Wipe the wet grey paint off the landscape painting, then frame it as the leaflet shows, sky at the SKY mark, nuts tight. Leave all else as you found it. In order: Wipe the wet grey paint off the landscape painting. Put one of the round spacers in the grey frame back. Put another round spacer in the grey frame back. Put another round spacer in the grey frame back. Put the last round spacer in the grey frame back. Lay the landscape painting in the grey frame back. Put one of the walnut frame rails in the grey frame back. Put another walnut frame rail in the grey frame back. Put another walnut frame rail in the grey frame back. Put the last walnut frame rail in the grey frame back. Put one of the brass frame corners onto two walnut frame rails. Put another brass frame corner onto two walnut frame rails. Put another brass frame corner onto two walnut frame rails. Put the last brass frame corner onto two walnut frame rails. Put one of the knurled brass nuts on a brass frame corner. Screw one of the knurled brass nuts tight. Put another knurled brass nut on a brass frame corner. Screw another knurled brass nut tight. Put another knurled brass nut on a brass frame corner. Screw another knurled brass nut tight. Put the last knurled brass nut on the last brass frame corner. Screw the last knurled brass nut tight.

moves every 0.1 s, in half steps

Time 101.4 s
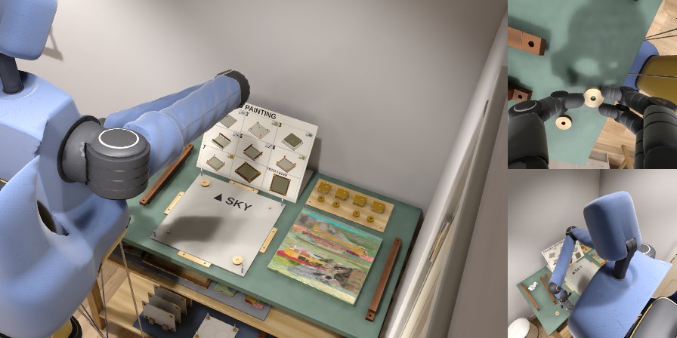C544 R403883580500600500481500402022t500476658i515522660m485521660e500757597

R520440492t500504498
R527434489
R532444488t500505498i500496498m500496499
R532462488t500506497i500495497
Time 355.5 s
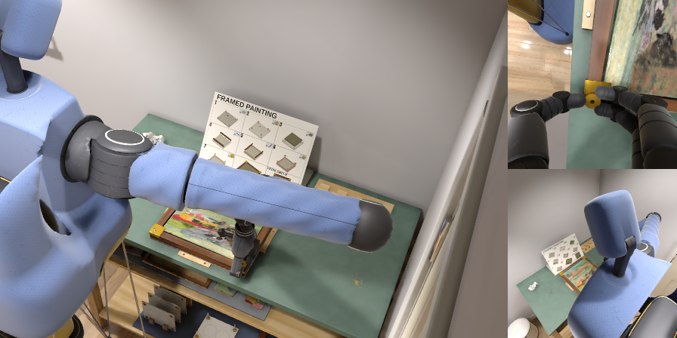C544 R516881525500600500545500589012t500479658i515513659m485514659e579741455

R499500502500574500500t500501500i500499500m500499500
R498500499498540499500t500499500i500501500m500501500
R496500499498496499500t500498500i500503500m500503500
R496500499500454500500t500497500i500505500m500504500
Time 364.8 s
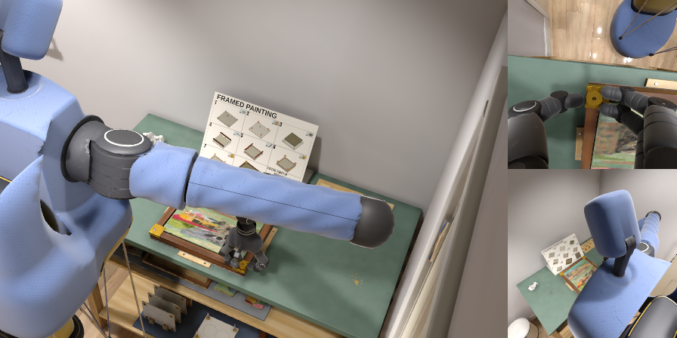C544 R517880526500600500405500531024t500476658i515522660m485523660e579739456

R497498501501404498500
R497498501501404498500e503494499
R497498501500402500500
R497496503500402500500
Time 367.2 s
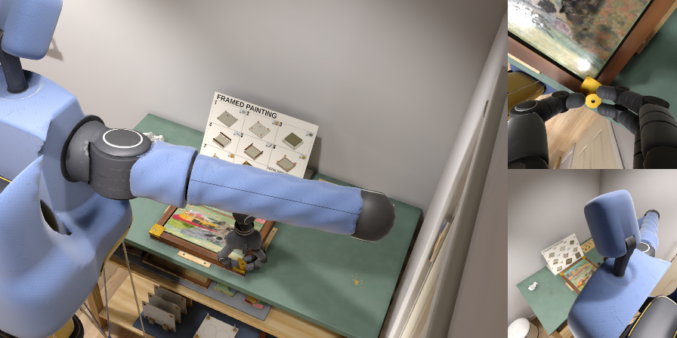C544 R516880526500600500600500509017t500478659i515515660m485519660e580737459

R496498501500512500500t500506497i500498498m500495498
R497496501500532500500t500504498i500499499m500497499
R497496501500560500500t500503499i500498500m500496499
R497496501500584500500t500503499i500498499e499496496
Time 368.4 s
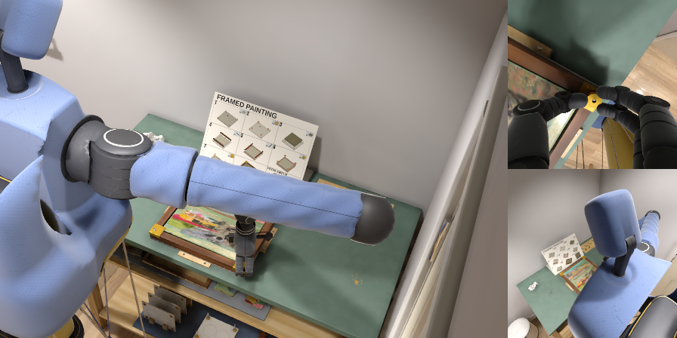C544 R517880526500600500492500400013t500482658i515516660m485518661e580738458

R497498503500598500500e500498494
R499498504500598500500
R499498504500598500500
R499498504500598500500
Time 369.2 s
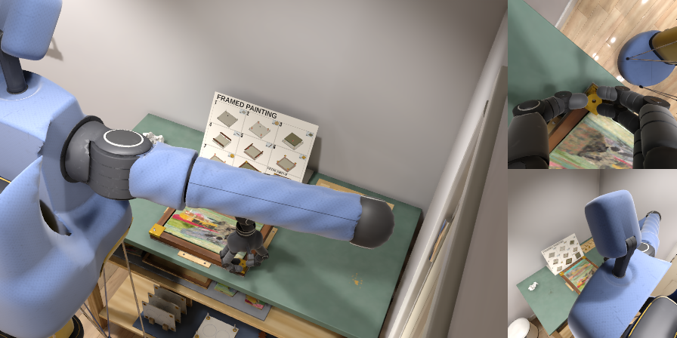C544 R517880525500600500401500483012t500482658i515516660m485518660e579739456

R499498504500600500500e499498491
R501496504501598498500
R501496504501598498500
R501498504501598498500
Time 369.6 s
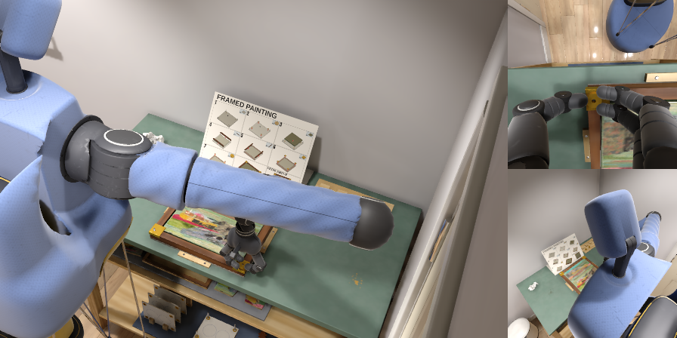C544 R516880525500600500419500559012t500481658i515515660m485518660e579739455

R501498504500600500500e499498491
R501496504500598500500
R501496504501598498500
R499496502501598498500e500498489
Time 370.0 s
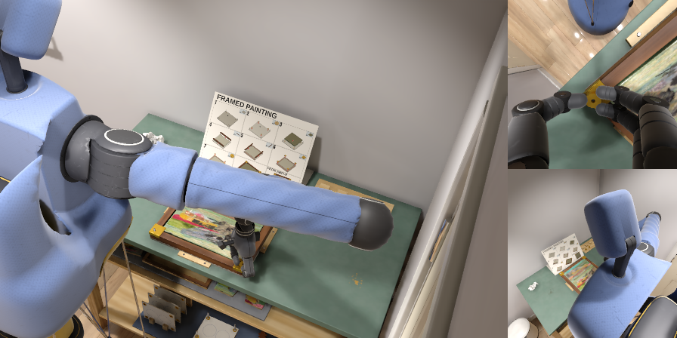C544 R516880525500600500469500595012t500481658i515515660m485517660e579740455

R499496502501598498500
R499496502500598500500
R499496502500598500500e497500490
R497496501501596498500t500504498i500497498m500495497
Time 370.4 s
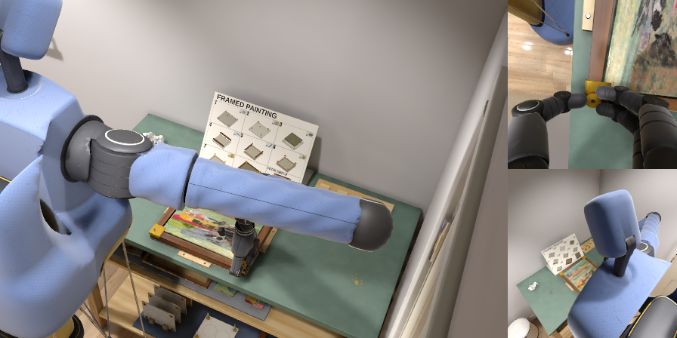C544 R516880525500600500546501589012t500480658i515514660m485517660e579741455

R497496501501580498500t500502499i500499499m500498499
R497496501500558500500t500499500i500501500m500501500
R498496499500516500500t500498500i500502500m500502500e502490494
R498498499501474498500t500497500i500504500m500503500
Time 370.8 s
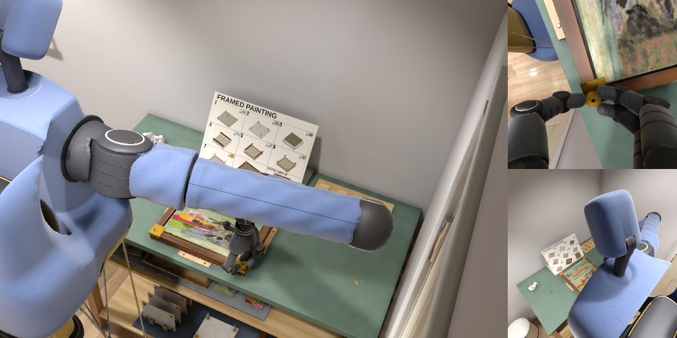C544 R516880525500600500569500572016t500478658i515516660m485519661e579741455

R500498500501436498500t500496500i500505500m500504499
R499498497500414500500t500496500
R499496496500404500500t500498500m500502500
R499498497500404500500i500503500m500501500
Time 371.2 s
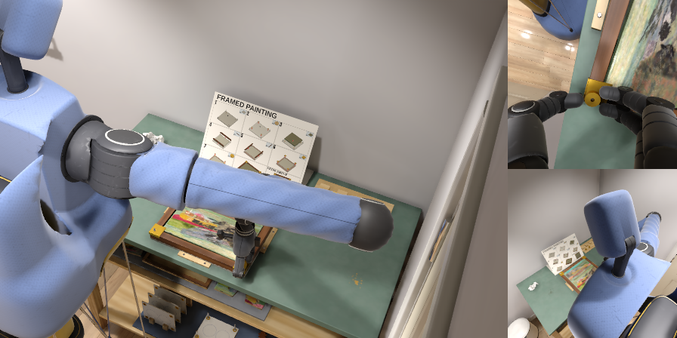C544 R516880525500600500515500599024t500475658i515520660m485522660e579740455

R501498498500402500500t500501500e499492496
R500498500500402500500
R499496502500402500500
R499498502500404500500
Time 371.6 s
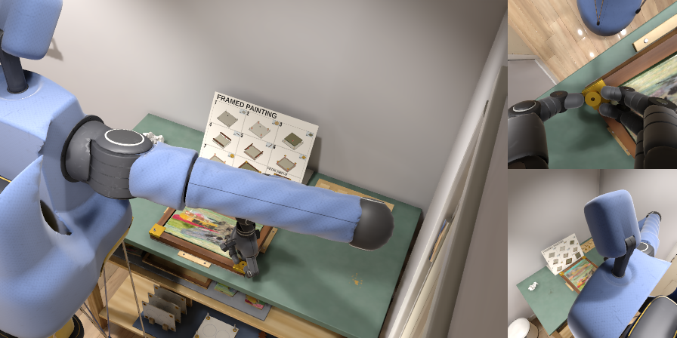C544 R517880525500600500447500585024t500476658i515522660m485522660e579740455

R499496502500404500500e499496497
R500496500500402500500
R499496502500402500500
R498498499500402500500e500492500
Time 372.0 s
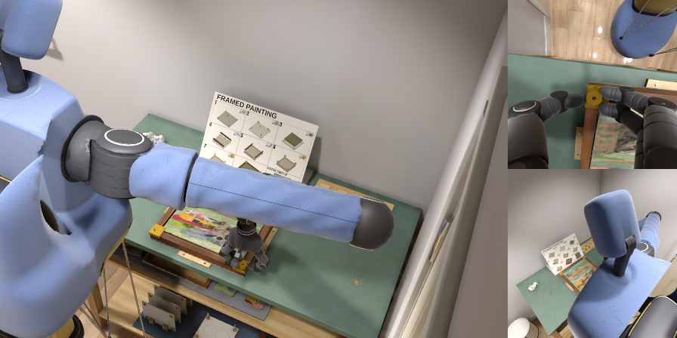C544 R517880526500600500405500530024t500476658i515522660m485522660e579739455

R497498501500402500500
R497498503500402500500
R495498502500402500500
R497496501500404500500
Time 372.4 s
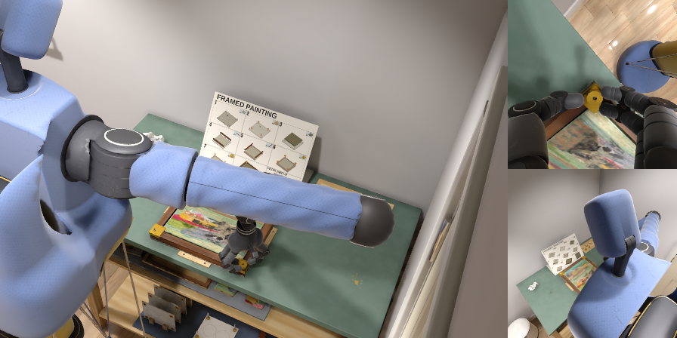C544 R517880526500600500408500460024t500476658i515522660m485522660e579739456

R497496501500404500500e501496498
R496498501500402500500
R495498502500402500500
R494498500500402500500e503494499
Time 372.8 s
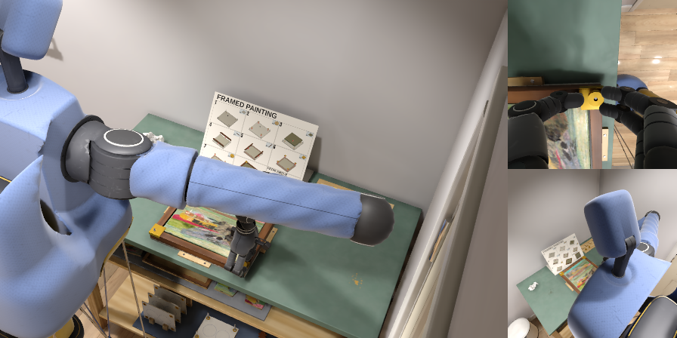C544 R517880527500600499456499410024t500476658i515522660m485522660e580739458

R496498501502404501500
R496496501502402501500
R494496498500402500500e501494498
R494498498500402500500
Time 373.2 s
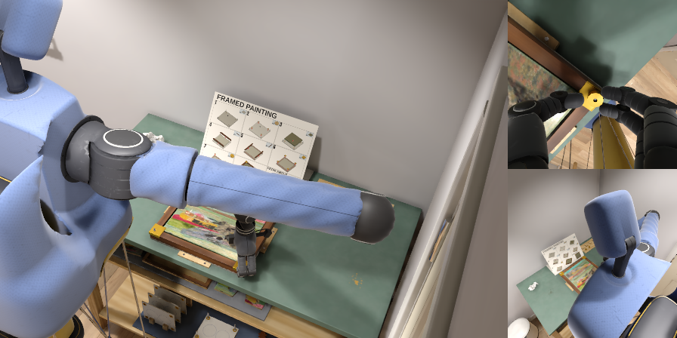C544 R516880527500600500526500403024t500476658i515522660m485522660e580738458

R494498500500404500500
R494498498500404500500
R496496499500402500500e500496494
R497496497500400500500
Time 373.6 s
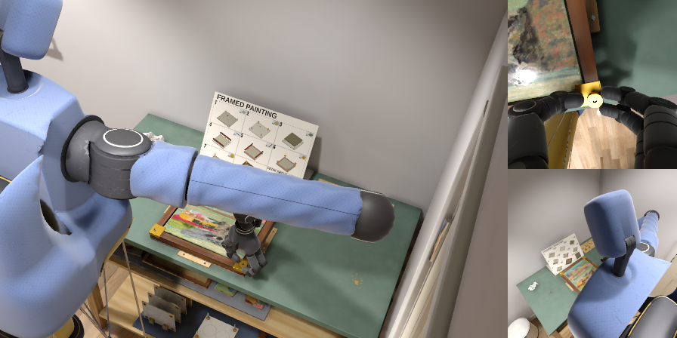C544 R516880526500600500582500443024t500476658i515522660m485523660e580738459

R495498496500400500500e502492494
R495498496500406500500t500505500i500496500
R496498499500424500500
R498496499500446500500t500505500i500496500
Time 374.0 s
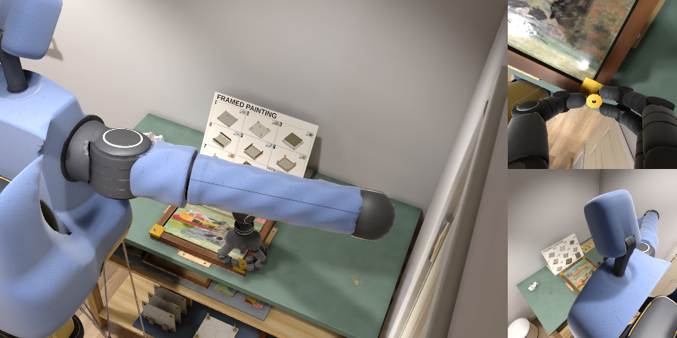C544 R515880526500600500600500501019t500480658i515519660m485522660e580737460

R498496499500472500500t500503500i500496500
Rt500498500i500496500
Ri500496500
Rt500499500i500501500
R498498499500508500500t500503499i500500499m500498499
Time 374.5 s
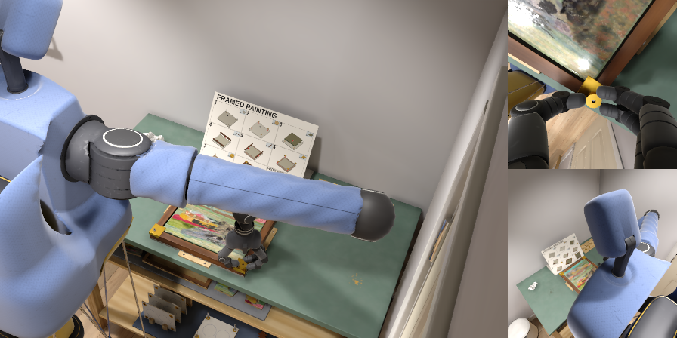C544 R516880526500600500600500509018t500479658i515515660m485522660e580737459

R496498499500526500500t500506498i500498499m500496499
R496498499500548500500t500508497i500495498m500494498
R497498501500574500500t500506497m500495498e500496494
R499498502500592500500t500506497i500495498m500495498
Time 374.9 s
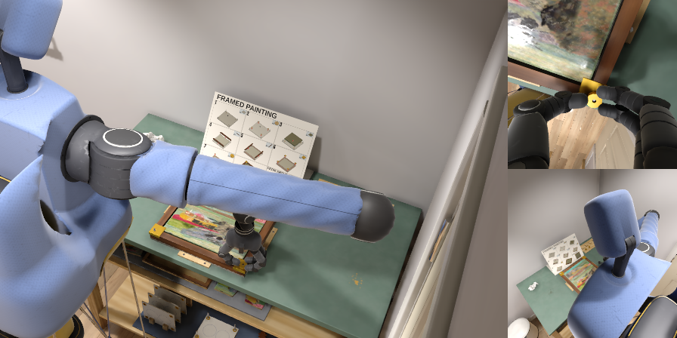C544 R516880526500600500597500476013t500482658i515515659m485520659e580737459

R499498502501598498500
R497498501501598498500
R497498501500598500500e498500493
R497498501500598500500
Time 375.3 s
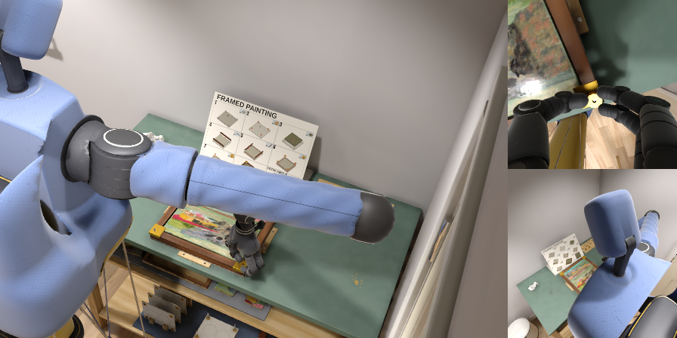C544 R516880526500600500558500418013t500482658i515516659m485520660e580738459

R497498501500598500500
R497498501500598500500e499498491
R497498501501598498500
R497498503501598498500
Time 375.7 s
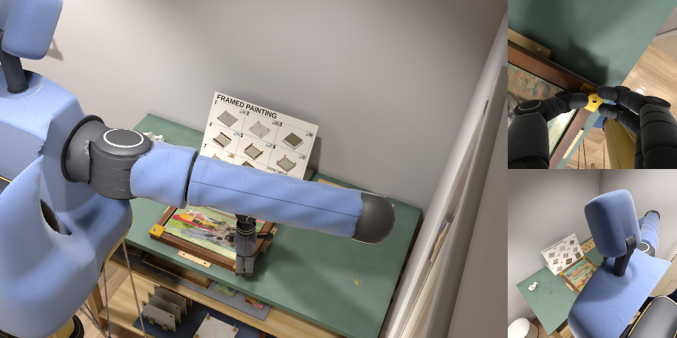C544 R517880526500600500491500400013t500483658i515516660m485521660e580738458

R495498502500598500500
R495498502502598501500e498498489
R497498501501598498500
R497498501501598498500t500504498i500493497m500494497
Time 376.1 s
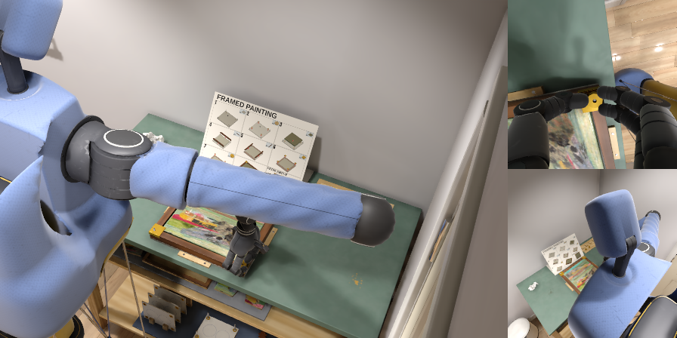C544 R517880526500600500428500431013t500483657i515516660m485521660e580738457

R497498503500598500500
R497498503500598500500e501496492
R499498504501598498500
R498498506501598498500
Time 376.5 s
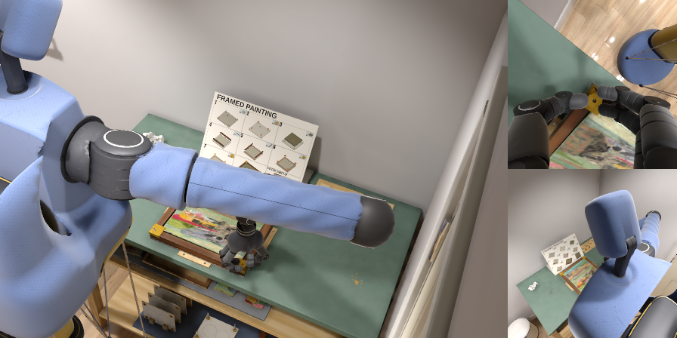C544 R517880525500600500400500494013t500483657i515516660m485520660e579739456

R498498506501598498500
R501498504501598498500
R501498504501598498500e500496494
R501498504500598500500
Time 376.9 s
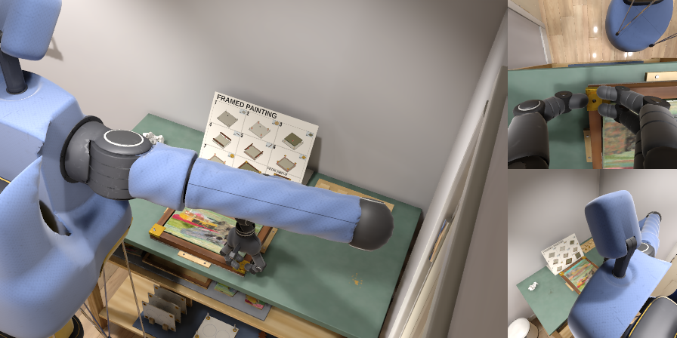C544 R516880525500600500420500560013t500482657i515516660m485520660e579739455

R500498506500598500500
R501496504501598498500
R501496504501598498500
R501498504501600498500e500498494
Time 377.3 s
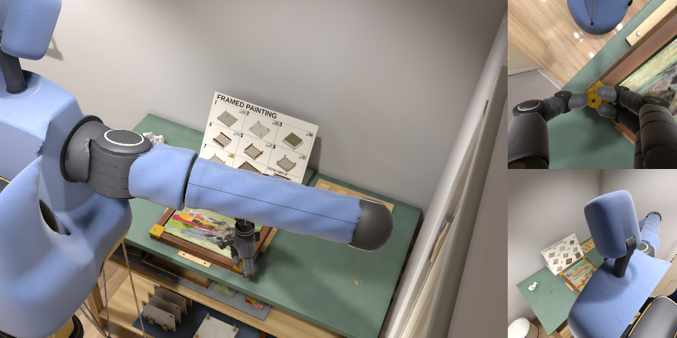C544 R516880525500600500479500598013t500481658i515515660m485519659e579740455

R499498504500598500500
R499498504500598500500
R499498502501598498500e499500491
R499496502501588498500t500503499i500497498m500498499
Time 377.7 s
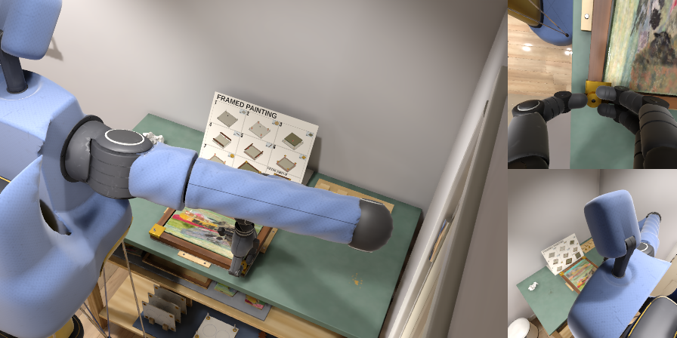C544 R515880525500600500548500588013t500481658i515515660m485519659e579741455

R499496502500570500500t500499500i500499500m500499500
R500498500500534500500t500498500i500502500m500502500
R500498500500490500500t500497500i500503500m500503500
R498498499500450500500t500497500i500505500m500504500e502492494
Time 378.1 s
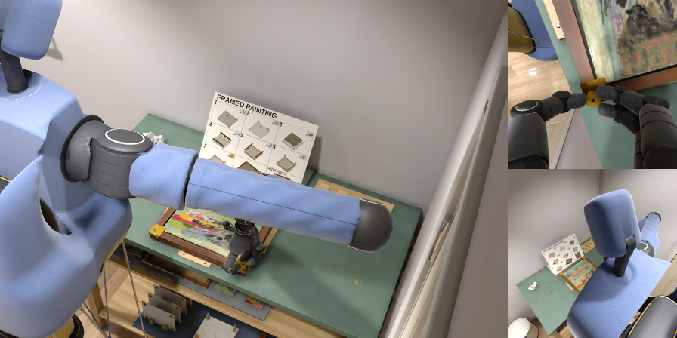C544 R516880525500600500569500572016t500479658i515516660m485520659e579741455

R499498497500420500500m500501500
R500496500500406500500i500504500
R501496498500402500500i500504500
R500496500500400500500e501492496
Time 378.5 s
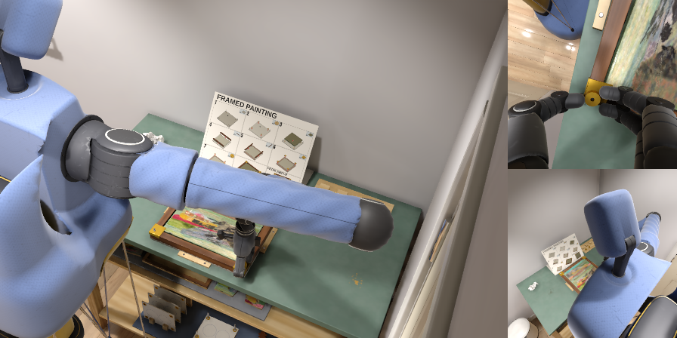C544 R516880525500600500513500599022t500477658i515521660m485522659e579740455

R500498500500400500500m500501500
R500498500500400500500
R498498499500402500500
R498496499500402500500e501492498
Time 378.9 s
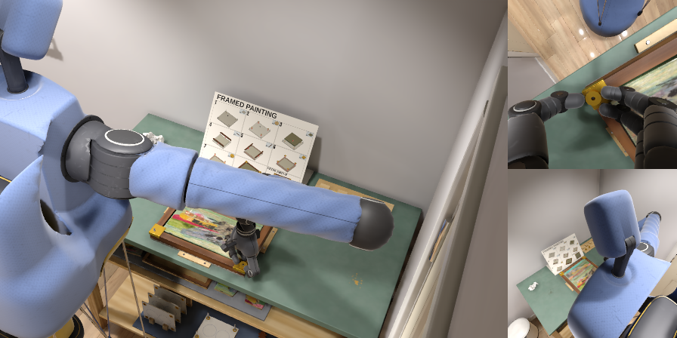C544 R517880525500600500444500583023t500476658i515522660m485522659e579740455

R499496502500400500500
R499498502500400500500m500500501
R497498501500400500500
R497498501500400500500e502494494
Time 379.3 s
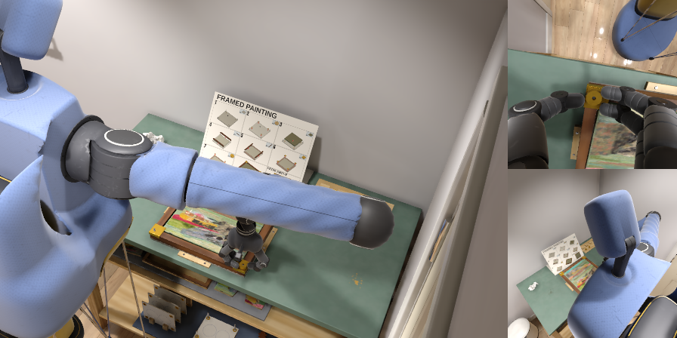C544 R517880526500600500403500525023t500476658i515522660m485523660e579739456

R497498501500400500500t500500501
R497498503500402500500
R497496503500402500500e501496498
R497496501500400500500
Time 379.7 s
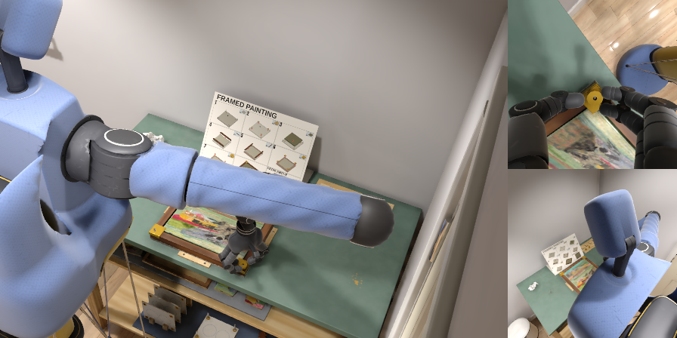C544 R517880526500600500411500455023t500476659i515522660m485523660e579739457

R496496501500400500500
R494498500500400500500e501496498
R496498501500400500500
R496498501500402500500
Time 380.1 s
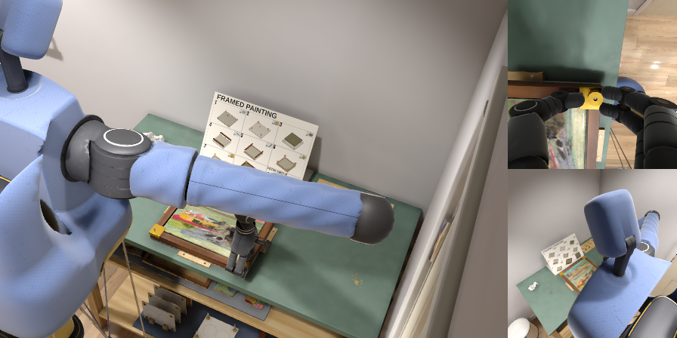C544 R517880527500600500464500407024t500476659i515523660m485523660e580738458

R494498500500402500500e501496496
R494496500500400500500
R494496500500400500500
R494498498500400500500e502494494
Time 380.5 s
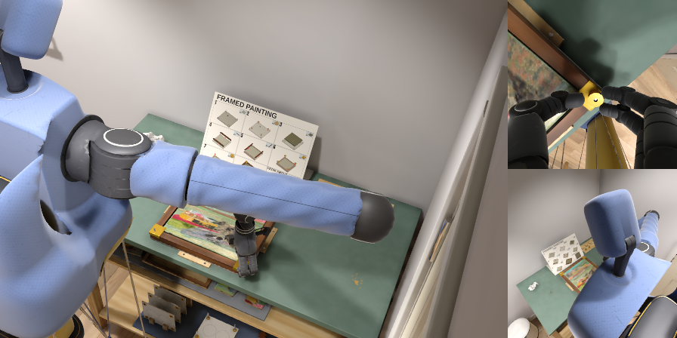C544 R516880527500600500534499406024t500476659i515523660m485523660e580738459

R496498499500400500500
R496496499500400500500
R495498496499402502500
R495498496499404502500t500503500i500497500m500496500e501492492
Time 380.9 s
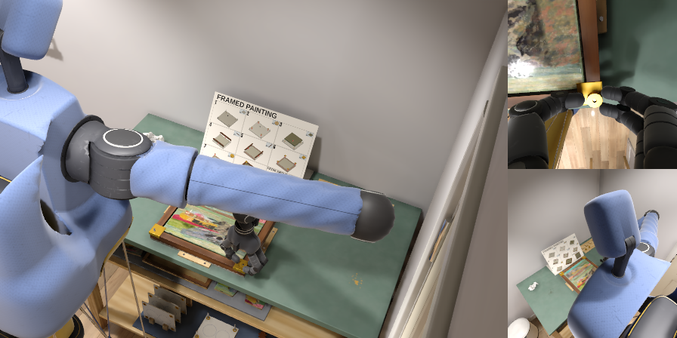C544 R516880526500600500588500452024t500476659i515523660m485523660e580738459

R496498499500420500500t500505500i500495500m500495500
R496496499500440500500m500495500
R498498499500466500500t500504499i500495500m500500499
Rt500498499i500495500m500501499
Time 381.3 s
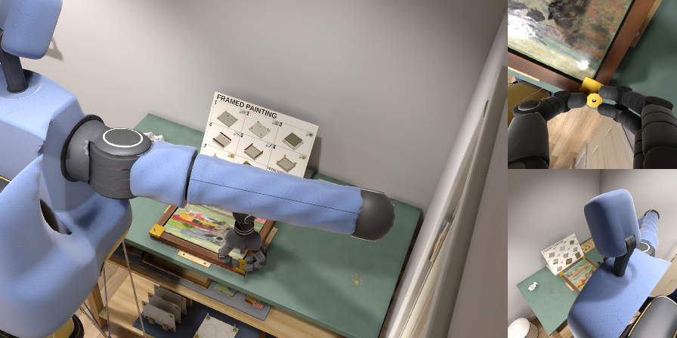C544 R515880526500600500600500496016t500480659i515518660m485519661e580737459

Ri500495500
R498496499500500500500t500500499i500500499m500498500
Rt500504499i500499499m500496499
R496496499500502500500i500500499
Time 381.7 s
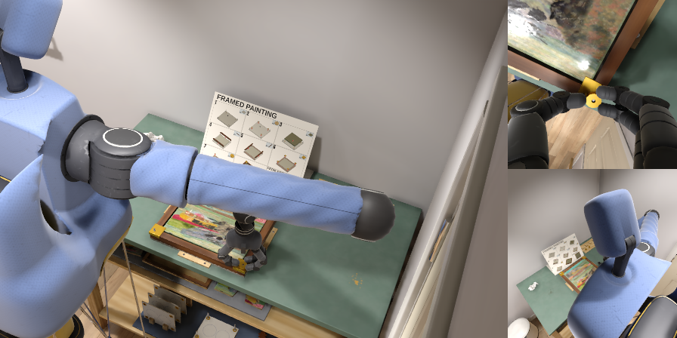C544 R516880526500600500600500497015t500480658i515515659m485520660e580737459

R496498499500518500500t500503499
R496498501500540500500i500499500m500496499
R497498501500566500500t500503499
R497498501501586498500i500498499m500495498e501496496
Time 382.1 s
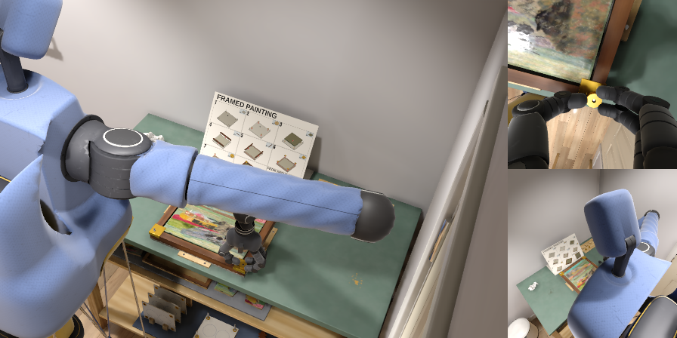C544 R516880526500600500595500470014t500481658i515515659m485520661e580738459

R497498501501596498500t500504499m500494498
R497498501500600500500t500504498i500497498m500493497
R497498501500600500500t500505498i500496498
R497498501500600500500t500505497i500495498m500491496
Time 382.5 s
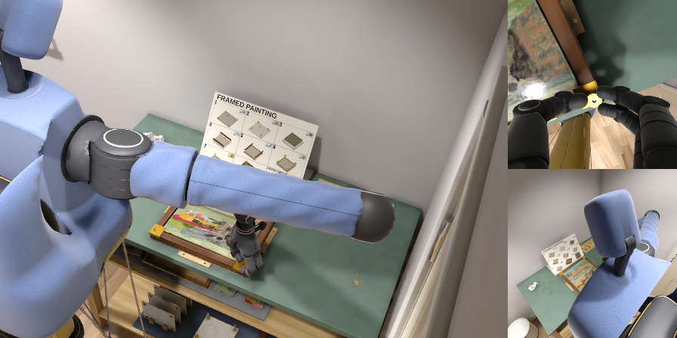C544 R516880526500600500553500415013t500482658i515515659m485520661e580738458

R497498503501600498500e499500496
R497498503501600498500
R497498503500600500500t500505498
R497500503500600500500e499502491
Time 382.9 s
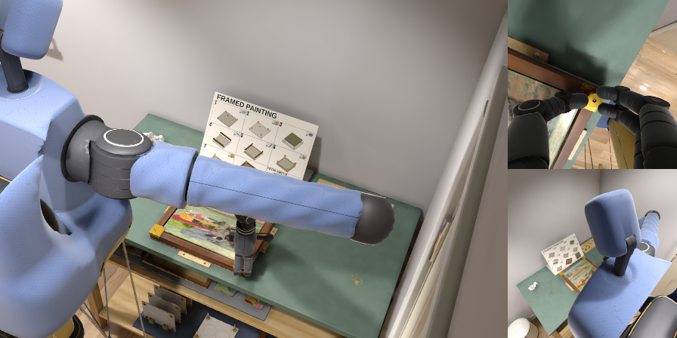C544 R517880526500600500483500401013t500482657i515515660m485520661e580738458

R497500503501600498500
R497500503501600498500
R497500503501600498500e501500492
R497500503500600500500
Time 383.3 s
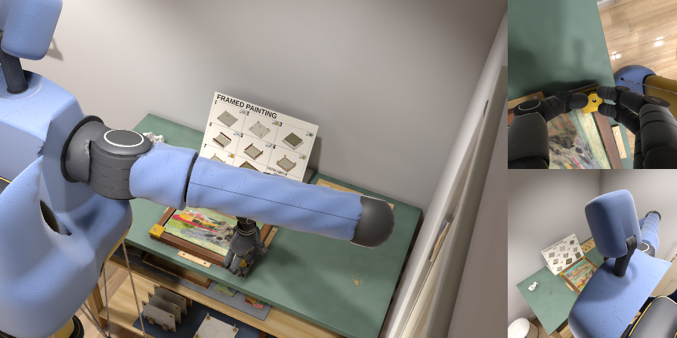C544 R517880525500600499422500437013t500482657i515515660m485520661e580739457

R496500505500600500500
R496500505501602498500e500500494
R496500505501600498500
R498500506501600498500
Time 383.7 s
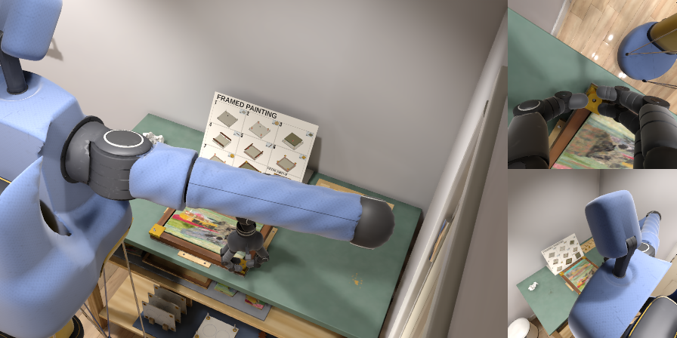C544 R517880525500600500400500504013t500482658i515515660m485520661e579739456

R498500506501600498500
R498500506501600498500e500500494
R500500506500600500500
R500500506500602500500
